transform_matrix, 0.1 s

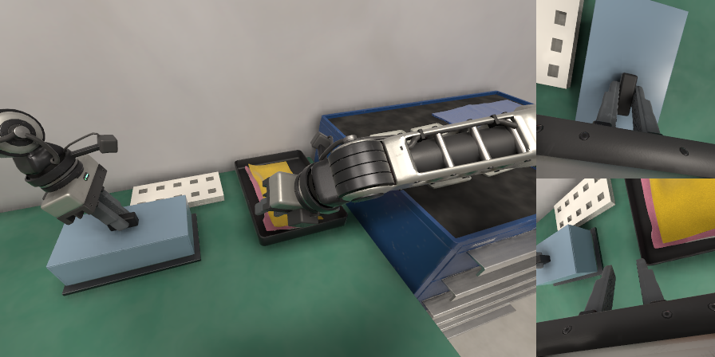R 411 -139 130, 56 32 -76, -5 -91 -42, 29. L 510 130 103, -2 -34 -94, -100 5 0, 18. Base. Head -20 40. Camera 120 -29 466, 72 -26 -64, -34 -94 0
right matrix: 0.827 -0.051 0.560 0.411 -0.274 -0.906 0.323 -0.139 0.491 -0.421 -0.763 0.130; gripper: 0.029
left matrix: -0.048 -0.999 -0.019 0.510 -0.939 0.051 -0.339 0.130 0.339 0.002 -0.941 0.103; gripper: 0.018
base: 0.000 0.000 0.000
head: -0.350 0.698

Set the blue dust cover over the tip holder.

left matrix: -0.048 -0.999 -0.019 0.509 -0.939 0.051 -0.339 0.130 0.340 0.001 -0.940 0.103; gripper: 0.000
